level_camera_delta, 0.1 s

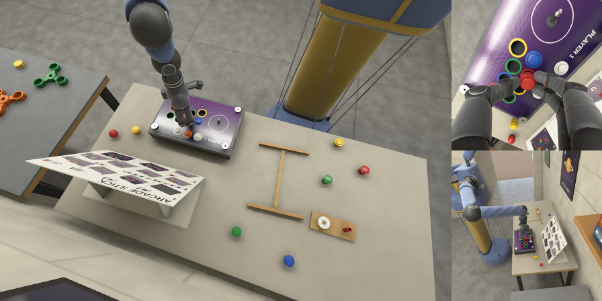R -160 661 433, 0 100 1, 25 1 -97, 24, tips 0 -24 176, 15 23 177, -15 22 178. Base. Camera 765, -1 92 40, 100 1 0

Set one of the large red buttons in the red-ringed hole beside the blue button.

R500503499500500500485t500507498i500495498m500495498
